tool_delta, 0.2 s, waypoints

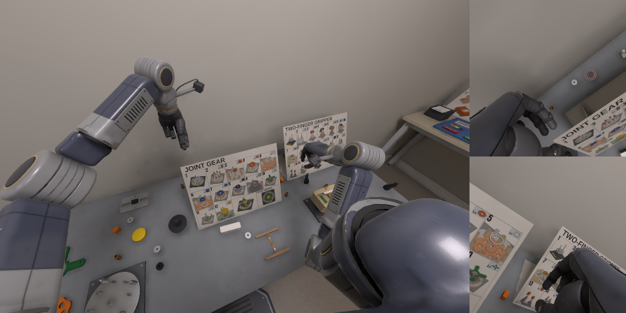R 285 473 423, -4 99 17, -18 -17 97, 7, tips 15 31 124, 16 62 125, 7 44 74, -10 40 66, -22 39 59. L -179 372 416, 17 87 -46, 29 -49 -82, 18, tips 15 -30 124, 24 -64 125, 6 -63 126, -10 -40 66, -21 -39 59. Base. Head -20 46. Camera 726, 0 72 69, 100 0 0

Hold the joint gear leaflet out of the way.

R498499500500500500500i500500500m500500499r500500500l500500500 L502501500500500500499t500500500r500501499l501501499 B493448500
